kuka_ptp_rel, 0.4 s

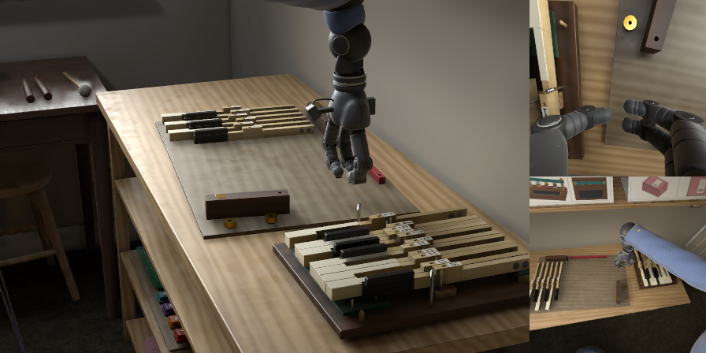R joints 107 49 -121 87 -73 10 39, 835 -462 85, 2 -2 -100, 3 100 -2, 15, tips 0 -20 159, 15 18 160, -15 17 160. Torso joints 678. Base. Camera 174 -1884 714, 30 88 -37, 94 -33 -1

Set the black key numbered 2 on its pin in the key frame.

PTP_REL {A1 -1.62, A2 -6.14, A3 2.59, A4 4.58, A5 0.23, A6 -0.88, A7 11.69}
GRIP(14.5)
SET_torso({t1 -1.4})
